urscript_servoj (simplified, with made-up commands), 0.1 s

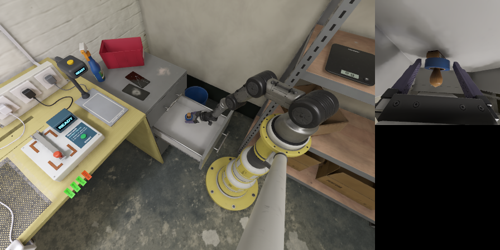R joints 13 106 41 16 -40 -36 14, 531 -28 28, 73 22 -64, -29 96 0, 80. Camera 49 453 1044, 37 -36 -86, -69 -72 0
servoj([0.2259, 1.8537, 0.7137, 0.2831, -0.6988, -0.6349, 0.2384])
rq_move(0)

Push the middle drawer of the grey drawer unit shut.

servoj([0.2292, 1.8176, 0.7501, 0.2960, -0.6914, -0.6459, 0.2253])
